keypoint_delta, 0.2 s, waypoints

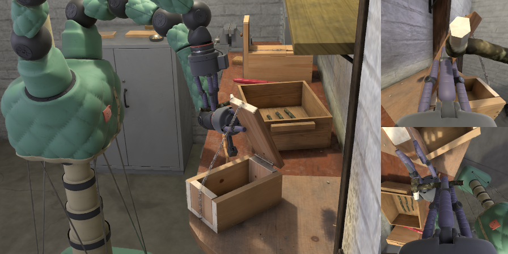R 32 510 1181, 12 98 -16, -75 -1 -67, 18. L 126 550 1133, 40 -31 -87, -84 -51 -20, 30. Camera 762, -2 44 90, 100 5 0

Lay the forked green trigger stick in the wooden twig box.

R542498548484503511508505537 L489501493516526500468490489
